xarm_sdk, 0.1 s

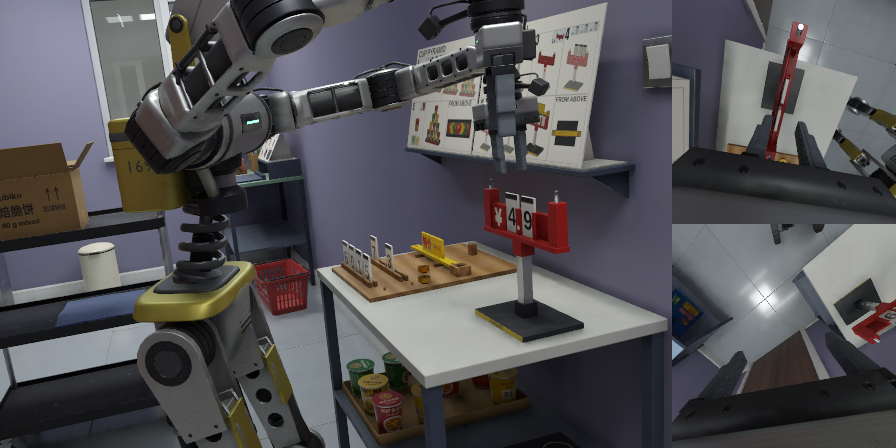R 516 -230 407, 0 0 -100, 0 100 0, 110. L 564 108 304, 5 -9 -99, -90 -44 0, 33. Base. Camera 433 -1058 465, -17 96 -20, 98 15 -11
right.set_servo_cartesian([516.0, -230.3, 407.1, 179.9, 0.0, 180.0])
right.set_gripper_position(850)
left.set_servo_cartesian([564.3, 107.9, 303.7, -179.8, -5.9, -64.0])
left.set_gripper_position(253)
base.move(0.0, 0.0, 0.0)

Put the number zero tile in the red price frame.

right.set_servo_cartesian([515.9, -229.9, 407.3, 180.0, 0.0, 180.0])
left.set_servo_cartesian([532.1, 147.8, 315.3, -180.0, -6.6, -64.0])
